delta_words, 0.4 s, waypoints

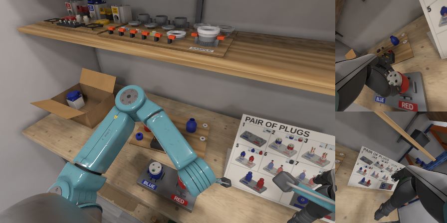R 266 326 121, 1 99 14, 80 -10 60, 96, tips 15 -12 123, 21 106 124, 4 106 125. L 68 553 296, 0 100 1, 13 1 -99, 42, tips 16 -17 124, 22 -74 125, 3 -75 126. Base. Camera 668, 0 65 76, 100 0 0

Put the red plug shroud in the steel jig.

R right 0 L down 13 near 5 tipnear 1 ccw 2 close 14t503464489i499523494m501514496 B500500500
